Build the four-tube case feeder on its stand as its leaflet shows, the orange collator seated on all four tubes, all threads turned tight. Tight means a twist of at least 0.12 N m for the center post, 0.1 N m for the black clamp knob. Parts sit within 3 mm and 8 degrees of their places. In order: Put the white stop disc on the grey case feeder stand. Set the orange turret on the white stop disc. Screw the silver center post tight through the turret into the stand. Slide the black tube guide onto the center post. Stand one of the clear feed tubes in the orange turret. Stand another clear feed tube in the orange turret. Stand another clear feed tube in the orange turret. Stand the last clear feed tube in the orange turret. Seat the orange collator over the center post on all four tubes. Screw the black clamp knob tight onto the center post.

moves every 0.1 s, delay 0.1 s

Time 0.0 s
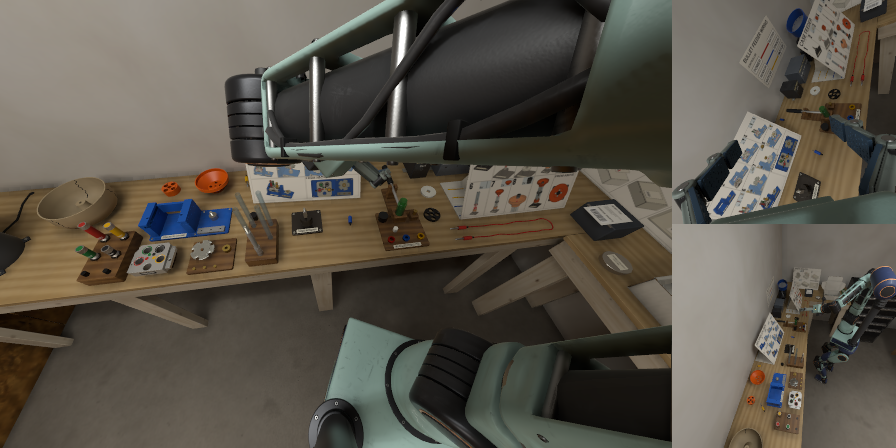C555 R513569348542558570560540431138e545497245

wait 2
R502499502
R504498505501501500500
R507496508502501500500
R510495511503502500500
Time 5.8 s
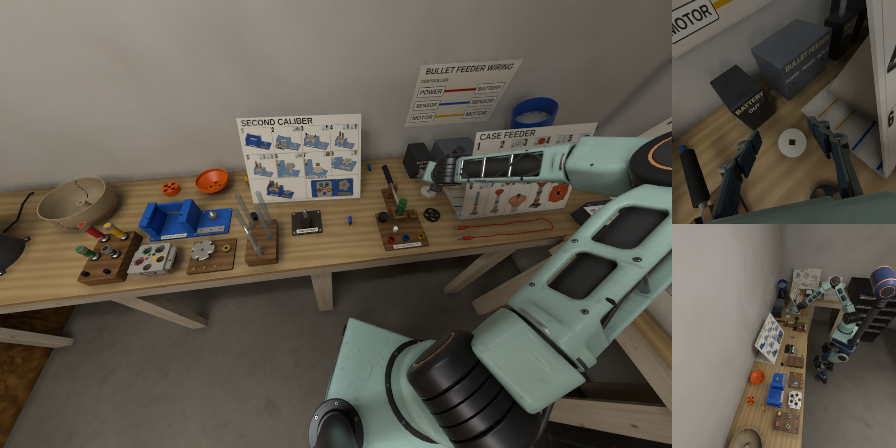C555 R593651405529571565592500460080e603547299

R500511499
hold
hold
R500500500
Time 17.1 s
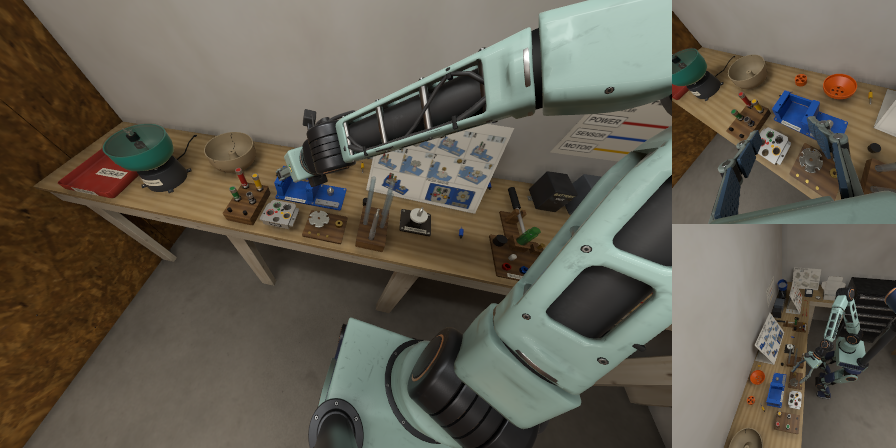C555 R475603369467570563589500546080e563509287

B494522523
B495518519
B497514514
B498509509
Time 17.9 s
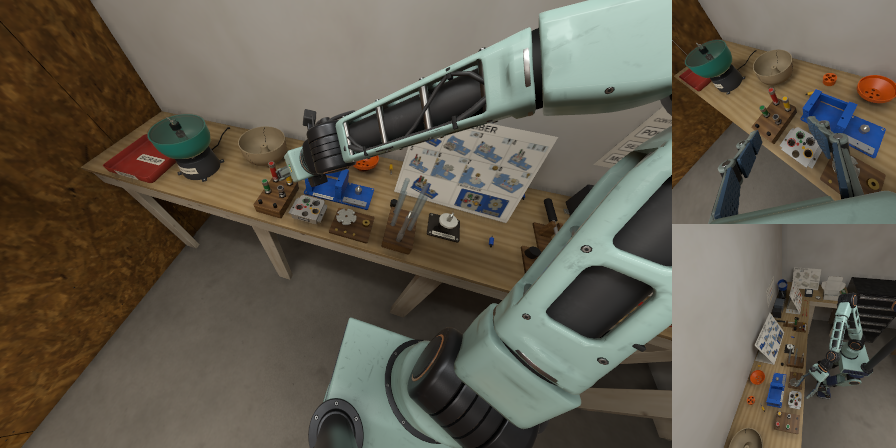C555 R475603369467570563589500546080e563509287

hold
R500501502
R503505513
R506509527500501500500
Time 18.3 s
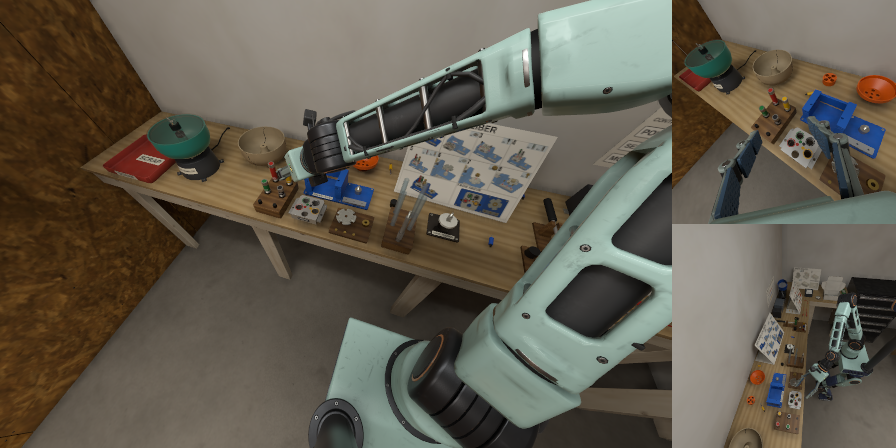C555 R475604371467570563589500546080e564510289

R509513541500502500500
R511516547500502500500e507525534
R512517550500502500500e507528535
R513517552500502500500e504528532
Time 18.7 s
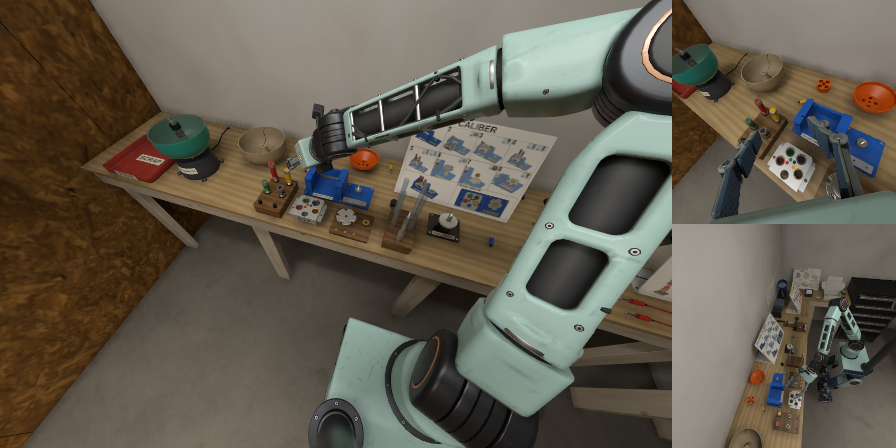C555 R480611390469571563590500544080e566520303

R512517551501502500500e502528529
R512517551501502500500e500529528
R512516551501502500500e499529527
R511515551501503500500e498530525
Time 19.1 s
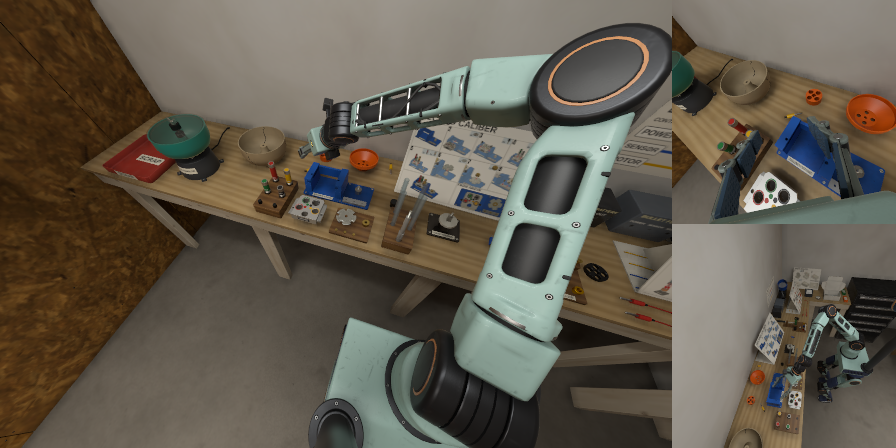C555 R485618413471571564591500541080e566533316

R512516551e496533525
R513517552501502500500e495536524
R512516553501503501500e492538524
R512516552e489540523
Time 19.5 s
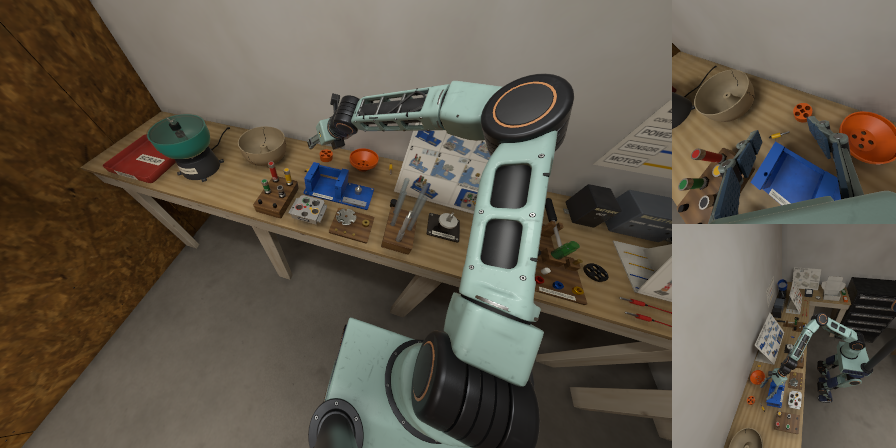C555 R490625435473571565592500538080e564548326

R512520551501502500500e486543522
R512525547501503500500e483545520
R508533534
R505539521
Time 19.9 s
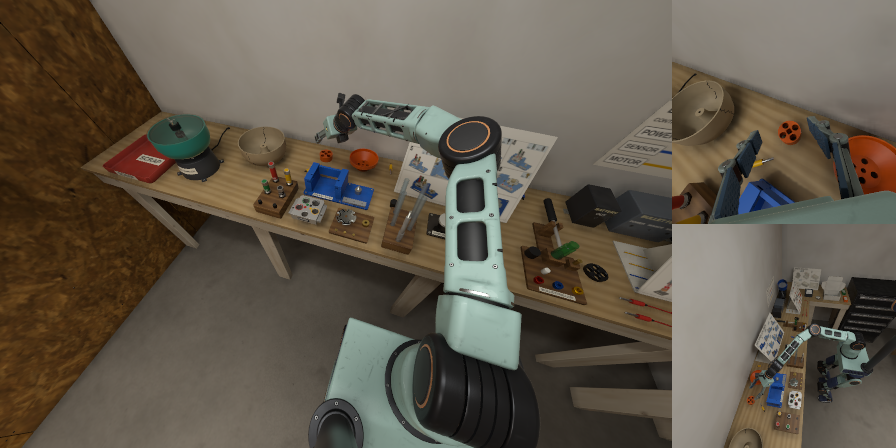C555 R495637453474572565593501536080e557567335

R502534511502501500500
R501525504
R500512500501501500500
hold
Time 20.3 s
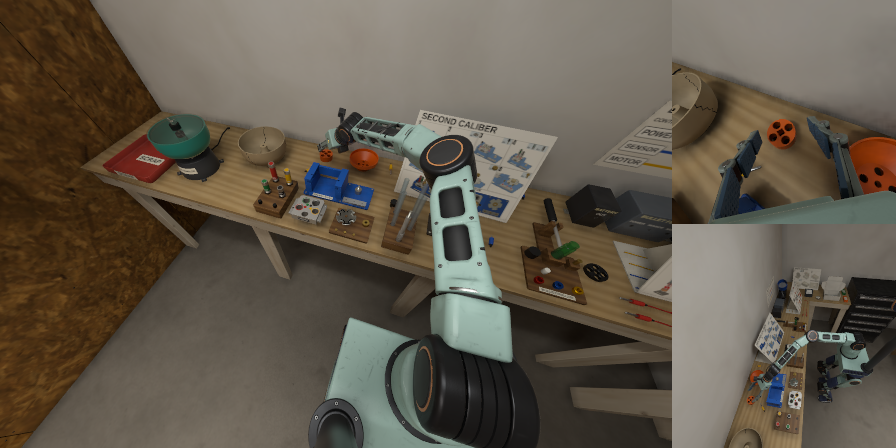C555 R496649456475571566594500535080e554574337

hold
hold
hold
R493507505502500501490
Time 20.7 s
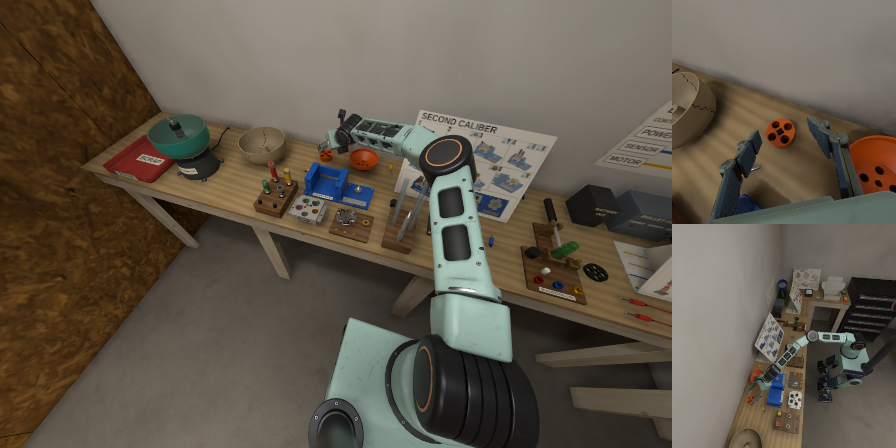C555 R496648456475571566594500535080e554574337

R487514510504500501500
R488521509503500501500
R493522506502500501500
R497519503
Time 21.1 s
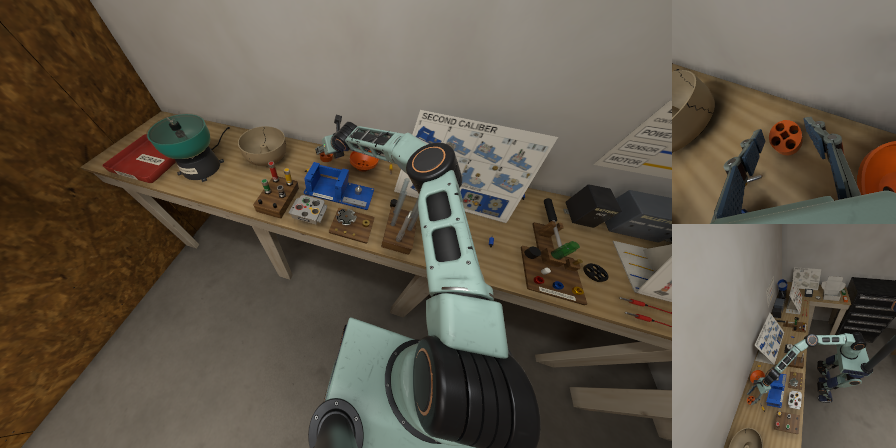C555 R491656459474567569594500535070e549581338

R499516501501500500500e498511500
R500509500e500507500
R500503500
hold
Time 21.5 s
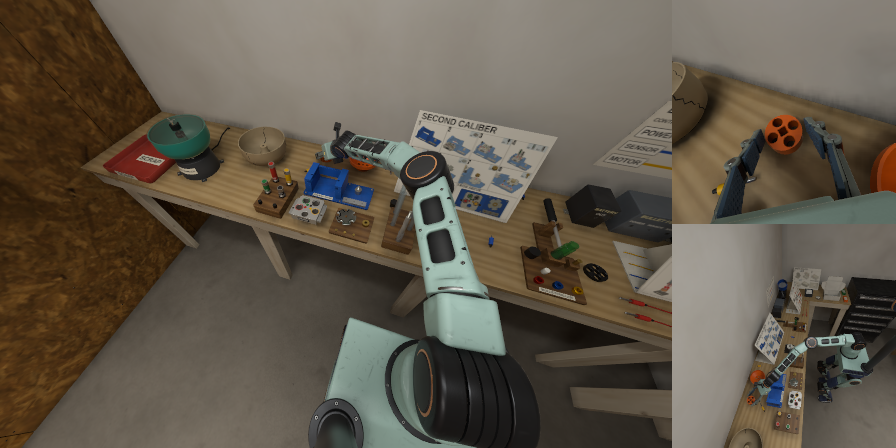C555 R491661460474567570594500535070e548585338

R500500500500500500478
R500500500
hold
hold
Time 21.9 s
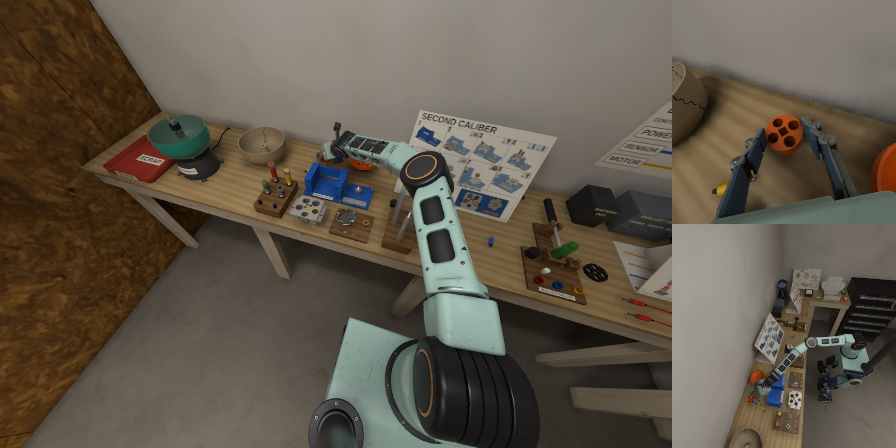C555 R491661460474567570594500535059e548585338

hold
hold
hold
hold
R500486500
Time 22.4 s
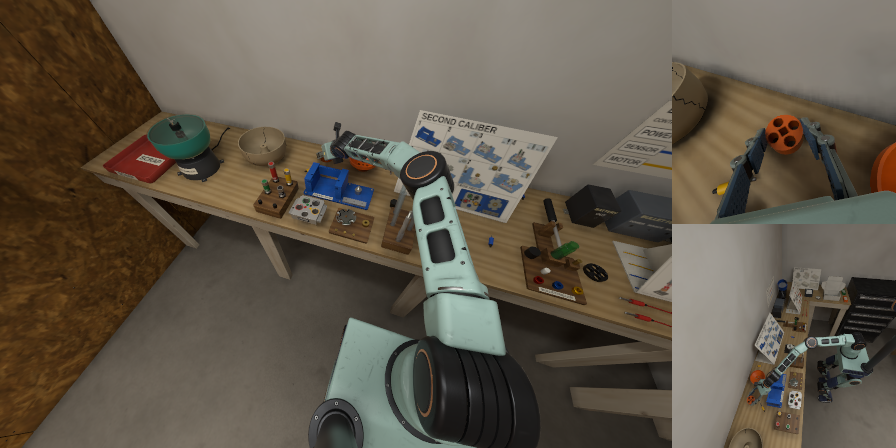C555 R491661460474567570594500535058e548585338

R500470500
R501454500
R502449499e509473496
R507448494500502500500e514467493
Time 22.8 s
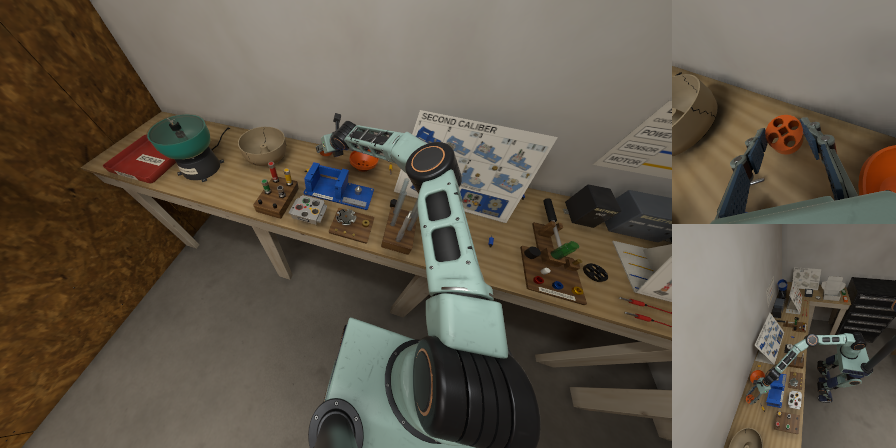C555 R491649460474567570594500535058e550577338

R514450487500504500500e519460489
R524457479500506500500
R532468472499508500500
R536475468499509500500
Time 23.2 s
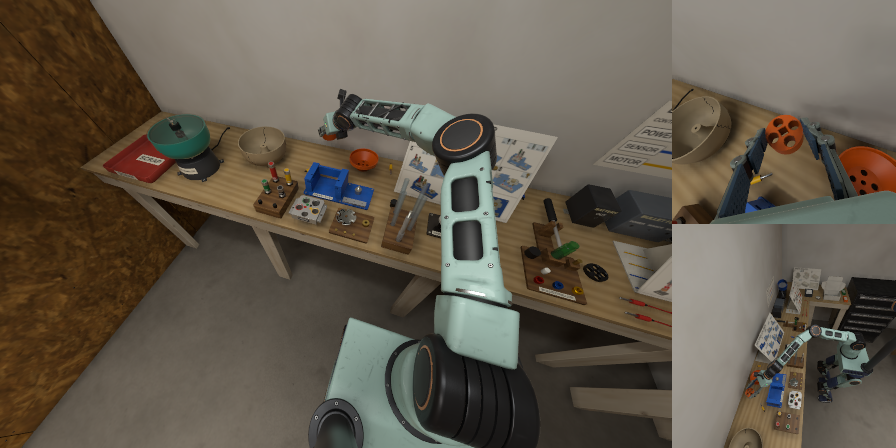C555 R499626453479566572596500528058e560554330

R538476465499510500500e523455471
R539479465499510500500e521460470
R540483465499510500500e517464469
R541488464499511500500e515467469
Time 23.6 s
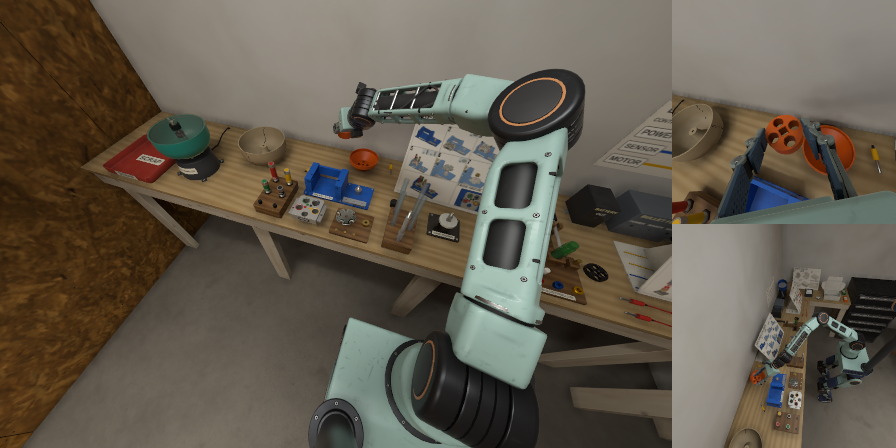C555 R515616438490566574599500514058e569536317

R541492463499511500500
R542496463499511500500
R541500463499511500500
R541501463499511500500e509480471
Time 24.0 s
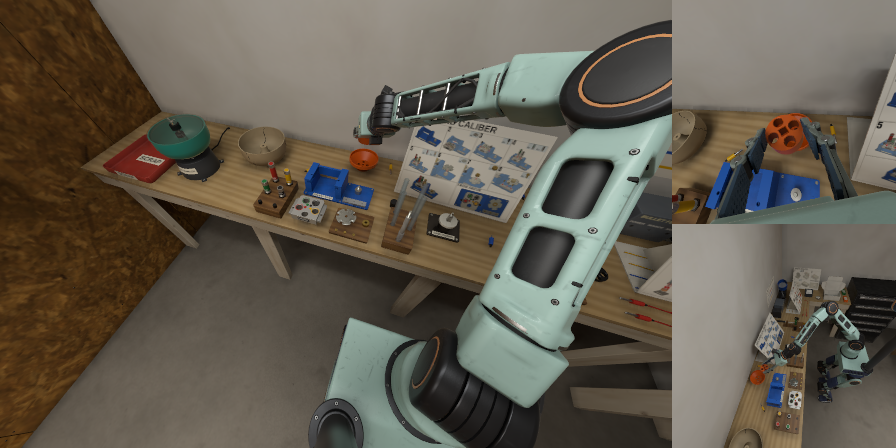C555 R533613421502566575600500498058e573523303

R541501463499511500500e508482471
R542501463499511500500e505482471
R541500463499511500500e502482470
R541500463499512500500e500483470
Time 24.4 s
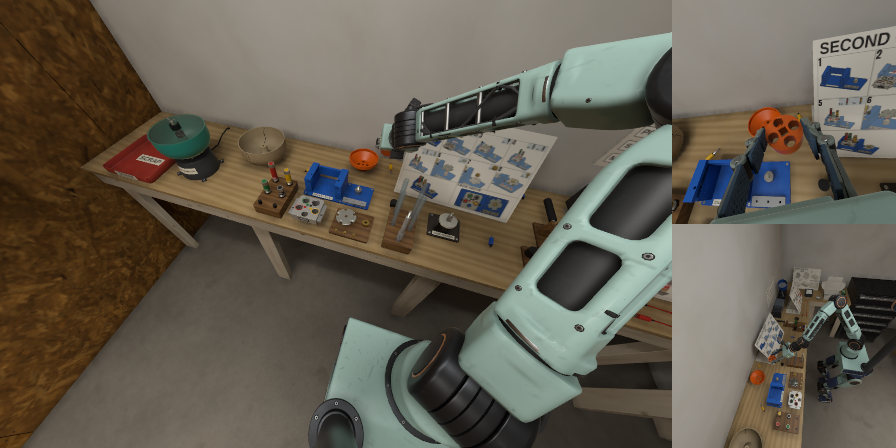C555 R550613405514566574598500482058e576515290

R542501462499512500500e498484470
R541501463499511500500e496485471
R542501463500511500500
R542500463500511500500
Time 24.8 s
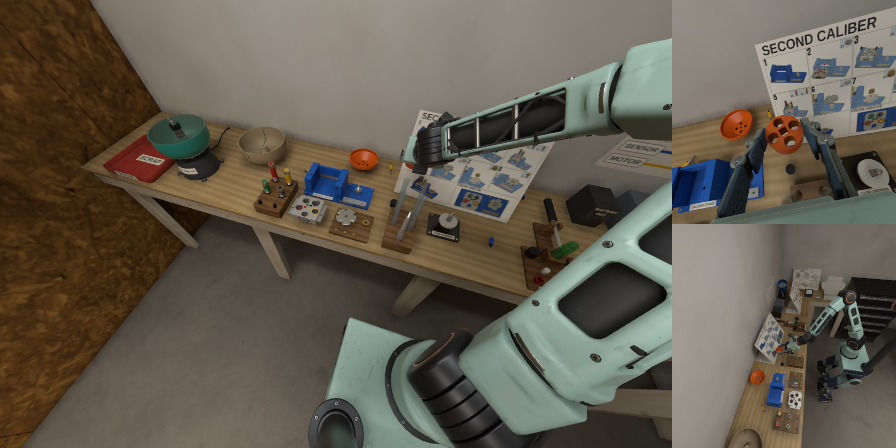C555 R568613388526567570594500466058e575509276

R541500462499511500500
R542501462499512500500
R541503464500512500500
R536513467500511500500e508501489
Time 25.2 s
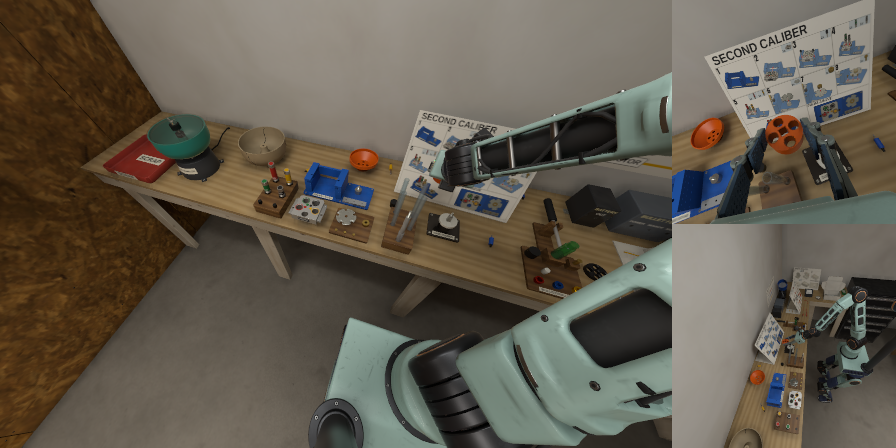C555 R586613372536567565587500451058e570504265

R530526472499510499500
R517539485499508499500
R505546496500506500500
R500541499
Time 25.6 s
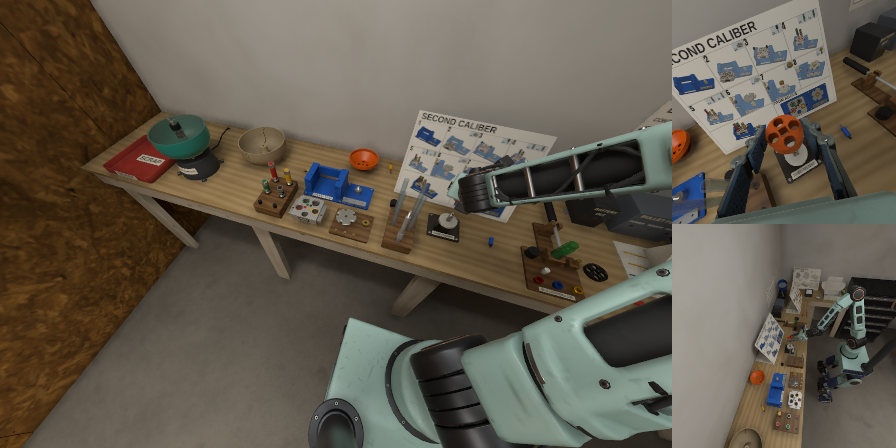C555 R596626362545567559580500440058e586513272

R499529500
R499513499
hold
hold
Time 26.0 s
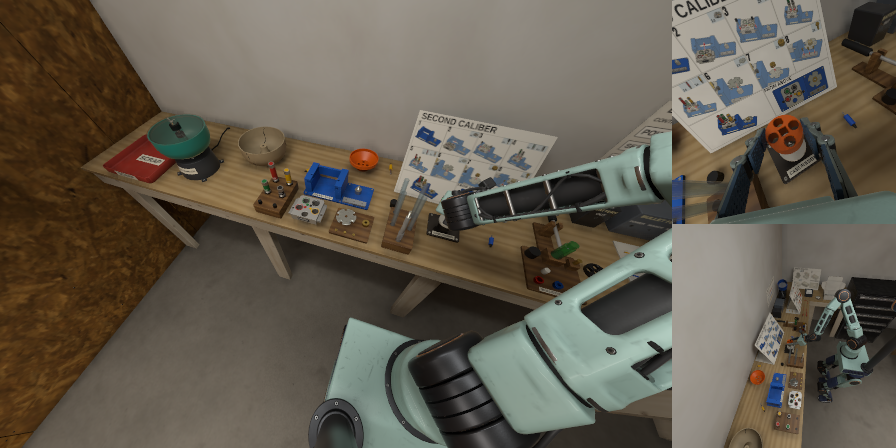C555 R596637362546566559579500438058e593520277

R500500500
R500501500
R500506500499501500500
R500512499e510512507
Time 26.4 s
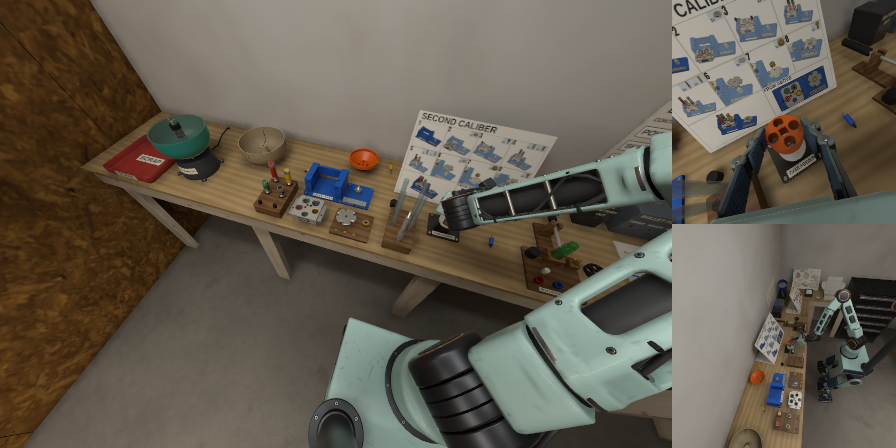C555 R596637362546567558579500438058e593521278

R500514499
R500512499
R499509500
R500507500
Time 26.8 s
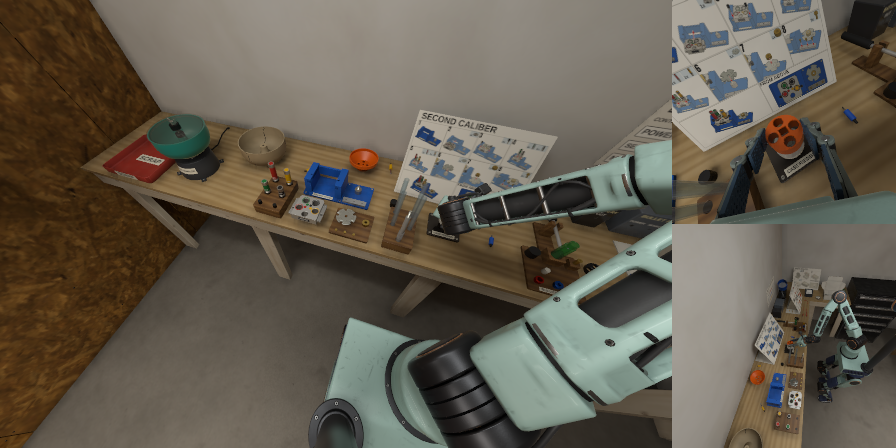C555 R596642362547567558578499438058e597526281

R500505500
hold
hold
R500499500
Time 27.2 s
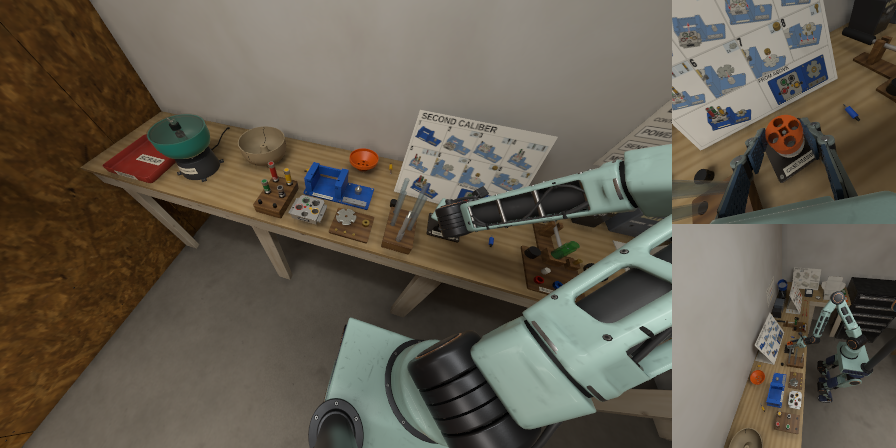C555 R596644362547567558578499438058e598527282

hold
hold
R500507500
R500513500
R500513500
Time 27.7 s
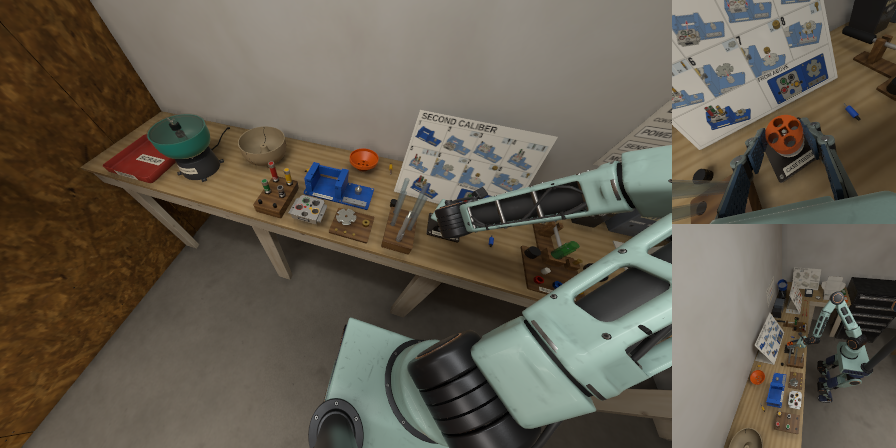C555 R596647362547567558578499438058e600529284

R500509499
hold
hold
R500503500499500500522
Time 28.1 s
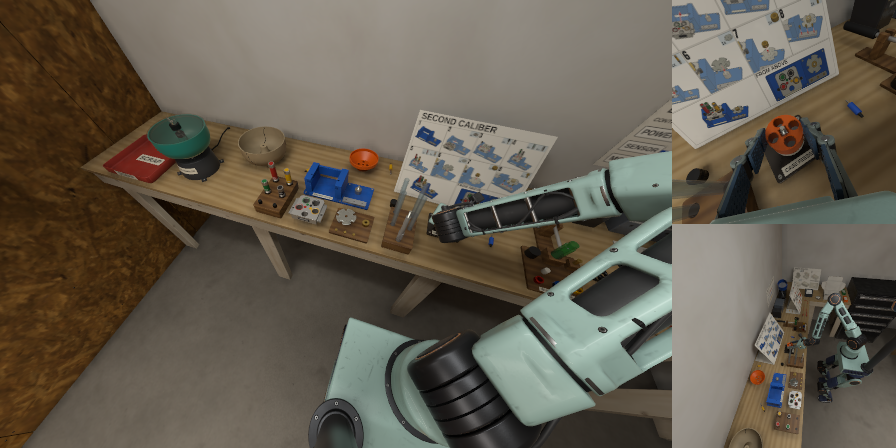C555 R596648362547567558578500438058e601532285

hold
hold
hold
hold
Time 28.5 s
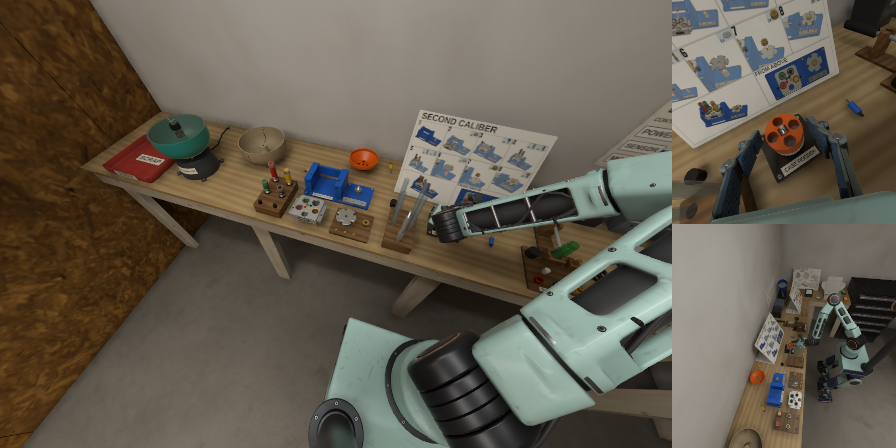C555 R596649362547567558578499438080e601532285

hold
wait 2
R500485500
R499470499e483471480
R496457498498499501500e469456470
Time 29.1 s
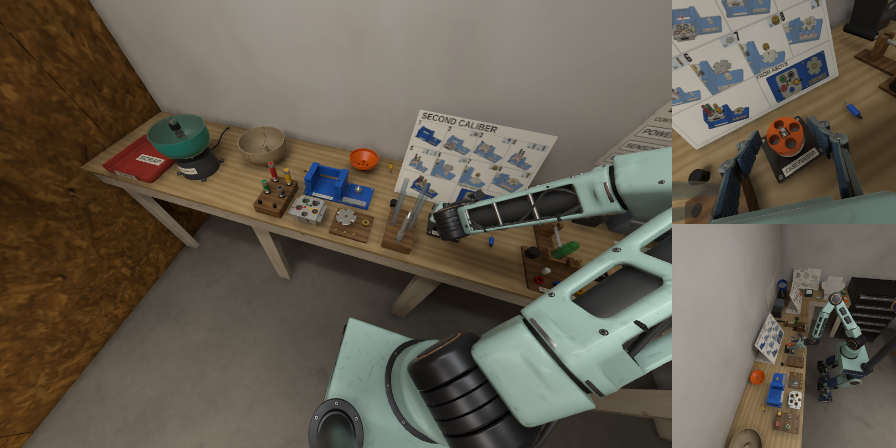C555 R596643362547567558578499438080e597526281

R493452497496498502460e452448466
R488451495493497502460e437448465
R484453493491496502460e425454465
R482459494490496502466e429467470
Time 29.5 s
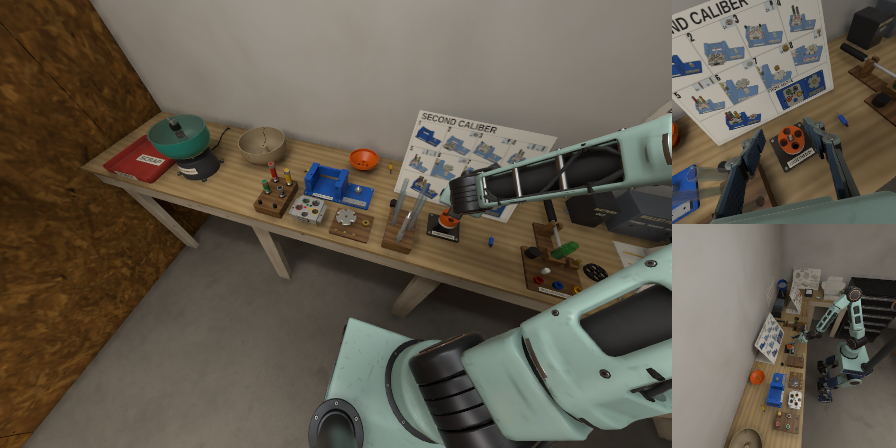C555 R591623359542574553581496441055e572504266

R482467496491496503500e447480476
R483473496492496503500e468490480
R480480494489496504500e488496484
R473490490486495506500e513502491
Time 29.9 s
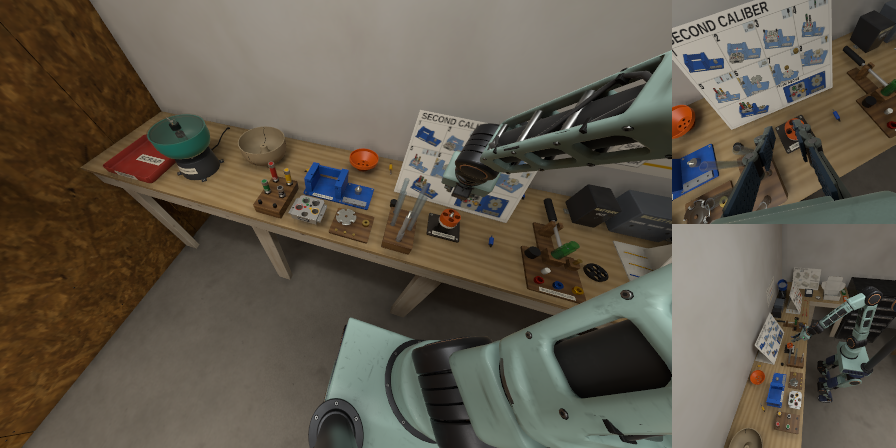C555 R583610357536582544584491447034e555498258

R469497490484494507500e532507498
R469500488483493508500e539510505
R468501487483493510500e540513510
R470501488484494510500e536514514
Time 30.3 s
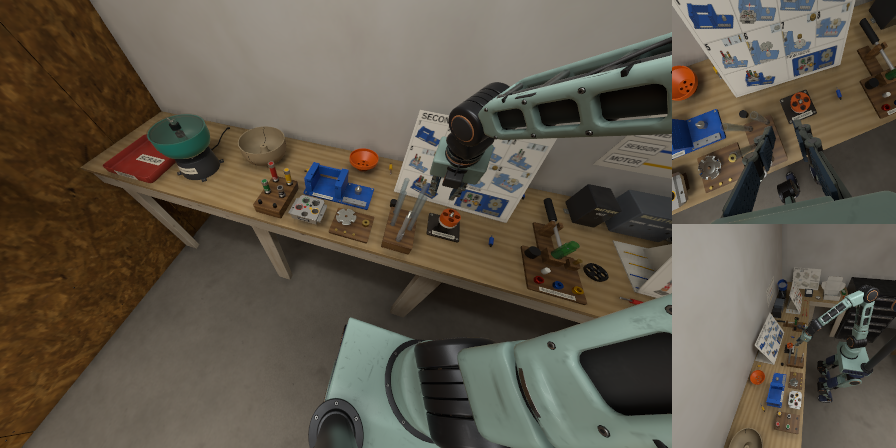C555 R569610352522594526590490457034e569502258

R470502488485494511500
R470502488485494511500
R473501489486494510500
R477501491488495509500
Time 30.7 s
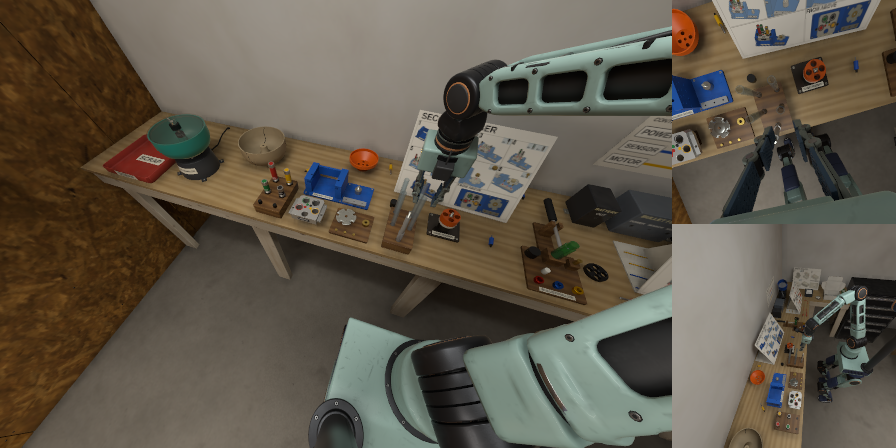C555 R556610347506600507594497467034e580508266

R485501494492497506500
R495500498497498503500
R499500499
hold
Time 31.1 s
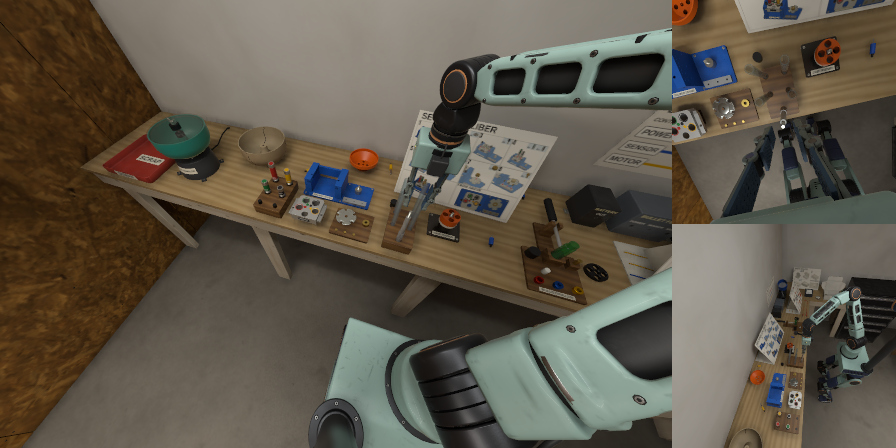C555 R553610346500600500596500471034e584511269

hold
R499510499
R498523498
R498532498
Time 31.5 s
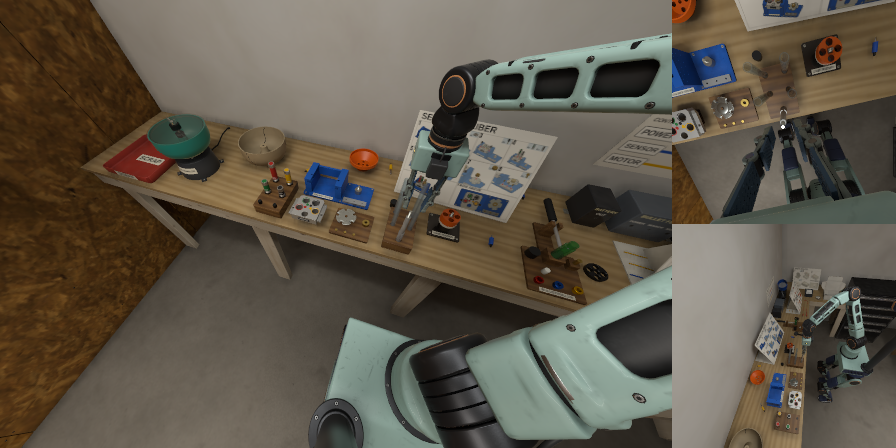C555 R552615345500600500596500471034e584512271

R499535499
R500533500
R500528500
R500516500
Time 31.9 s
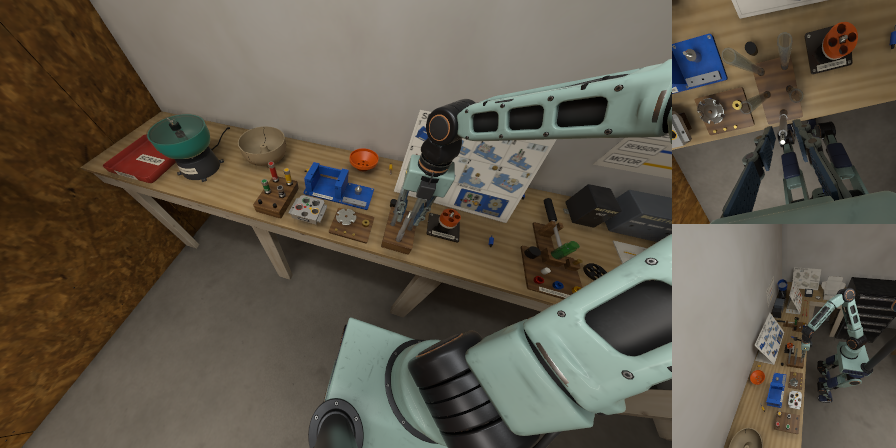C555 R552629345500600499596500471034e587516278

R500505500
R500500499
R500500500500500500466
R500500500
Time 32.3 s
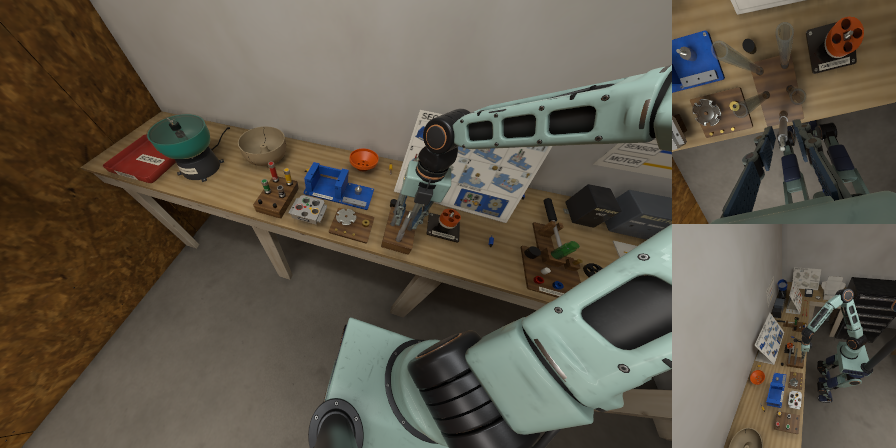C555 R552630345500600500596500471034e587516278

hold
hold
hold
hold
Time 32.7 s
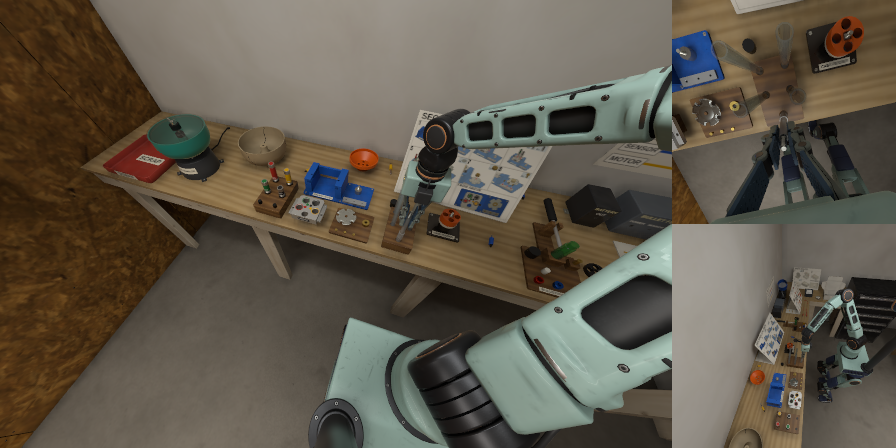C555 R552630345500600500596500471013e587516278

hold
hold
R500485500
R500469501
